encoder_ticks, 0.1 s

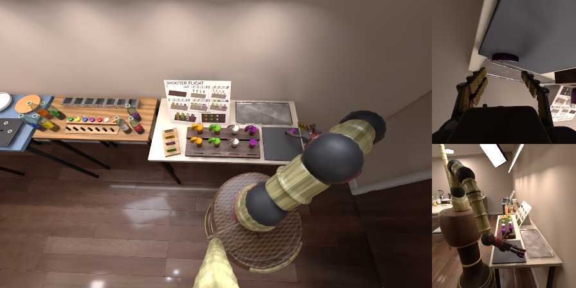R joints 76 36 64 57 85 51 20, 380 -538 70, 79 0 -61, -11 98 -14, 87. Torso joints 429. Camera 31 157 1041, 41 -16 -90, -37 -93 0
2917,2456,2771,2696,3010,2626,2275,87,429

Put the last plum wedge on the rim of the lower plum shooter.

2915,2465,2774,2689,3019,2619,2266,87,429
